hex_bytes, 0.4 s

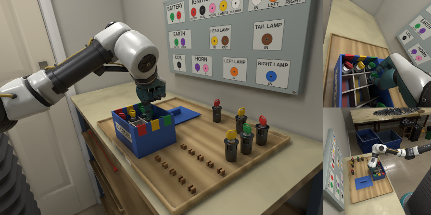R -59 219 560, 2 99 12, 7 -12 99, 1, tips 17 35 124, 18 56 126, 6 45 63, -10 43 56, -22 42 51. Base. Camera 1163, -4 35 93, 99 11 0

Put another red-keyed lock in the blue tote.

8078057D4800800800FAA7F88127FF7EF8127F98007ED8608057E38487FF7F4835800800800
